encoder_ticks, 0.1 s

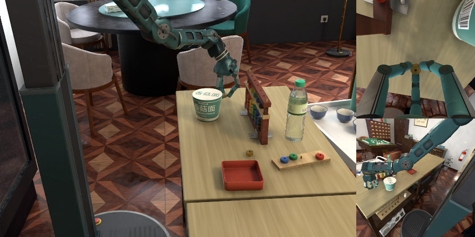R joints -34 32 46 -37 -57 -114, 528 233 840, -1 0 -100, -95 31 1, 19, tips 0 -18 152, 16 9 151, -16 9 152. Torso joints 794. Base. Camera 222 -1224 1492, 6 89 -46, 100 -9 -4
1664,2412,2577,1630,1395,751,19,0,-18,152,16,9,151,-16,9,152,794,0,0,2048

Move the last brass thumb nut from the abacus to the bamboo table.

1664,2429,2503,1604,1443,801,5,0,-13,150,11,6,149,-10,6,149,794,0,0,2048
